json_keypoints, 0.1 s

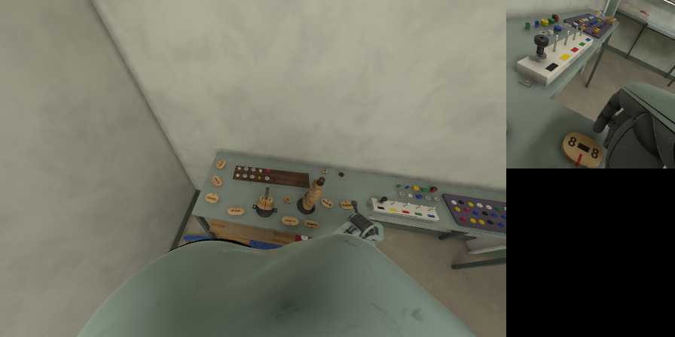R -60 -633 18, 15 -18 -97, -76 -65 0, 33, tips 21 21 133, 21 92 134, 8 53 89, -13 49 80. Base. Head -40 54. Camera 87 -46 886, 46 -38 -80, -64 -77 0
{"arm": {"points": [-78.5, -610.6, 134.8, -40.4, -615.7, 18.1, -80.6, -649.6, 18.4], "thumb": [21.2, 20.7, 132.6], "index": [21.1, 92.2, 134.4], "middle": [8.2, 52.6, 89.4], "ring": [-13.4, 48.6, 79.6]}, "base": [0.0, 0.0, 0.000], "head": [-0.691, 0.936]}

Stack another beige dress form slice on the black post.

{"arm": {"points": [-77.5, -614.1, 116.6, -40.4, -620.2, -0.1, -78.6, -652.4, 0.2], "thumb": [21.2, 21.7, 130.6], "index": [21.1, 91.2, 133.4], "middle": [7.1, 52.6, 89.4], "ring": [-13.4, 47.6, 79.6]}, "base": [0.1, 0.0, 0.000]}
